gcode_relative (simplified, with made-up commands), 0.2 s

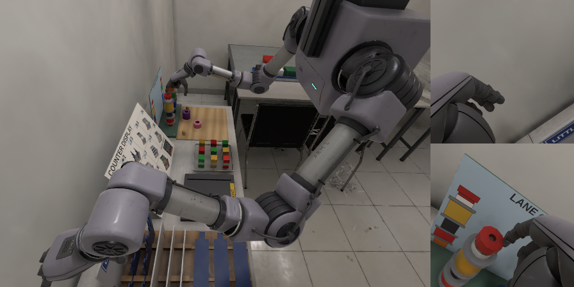R 533 -433 1036, 1 -2 -100, 99 -15 1, 51, tips 15 9 124, 26 105 122, 5 43 74, -11 40 66, -27 37 60. L 617 438 1146, 1 -3 -100, -100 1 -1, 96, tips 15 12 123, 26 -105 124, 5 -106 125, -16 -106 122, -40 -102 103. Base. Camera 401 606 1633, -7 -73 -68, -100 3 7

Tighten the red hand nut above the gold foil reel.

T1 G91 G1 X7.1 Y19.1 Z0.0 A0.0 B0.0 C0.0 S36.3
T1 M100 (index) -0.9 -6.1 -0.9
M100 (base) 0.0 -0.5 -0.1
